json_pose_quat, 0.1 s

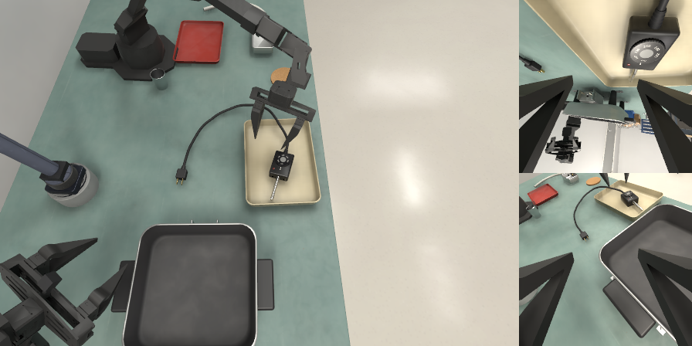R 215 -197 190, 42 74 -53, 83 -55 -12, 66. L 472 113 89, -29 -60 -75, 94 -33 -10, 66. Camera 460 -278 664, -1 46 -89, 100 5 1
{"right": {"position": [0.215, -0.197, 0.190], "rotation": [0.273, -0.783, -0.387, -0.403], "gripper": 0.066}, "left": {"position": [0.472, 0.113, 0.089], "rotation": [0.166, 0.753, 0.553, -0.314], "gripper": 0.066}}

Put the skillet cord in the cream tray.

{"right": {"rotation": [0.274, -0.783, -0.386, -0.403]}, "left": {"position": [0.427, 0.119, 0.095], "rotation": [0.177, 0.741, 0.571, -0.305]}}
